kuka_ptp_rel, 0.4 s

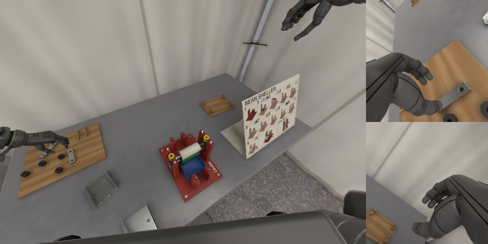R joints 110 71 -70 92 95 -75 4, 531 -360 1227, 28 10 -96, 90 33 29, 35, tips 12 15 104, 18 63 105, 3 63 105, -11 64 102, -23 65 92. L joints 90 80 -115 67 141 -61 -91, 447 519 830, 1 1 -100, -54 84 0, 37, tips 13 -14 105, 20 -64 106, 6 -64 105, -9 -34 55, -18 -33 50. Torso joints 669. Base. Camera 129 -7 1335, 64 -6 -77, -9 -100 0

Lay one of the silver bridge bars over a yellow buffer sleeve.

R: GRIP(35.2)
L: PTP_REL {A1 -9.41, A2 -4.64, A3 0.28, A4 -5.36, A5 7.69, A6 4.00, A7 -7.42}
L: GRIP(36.9)
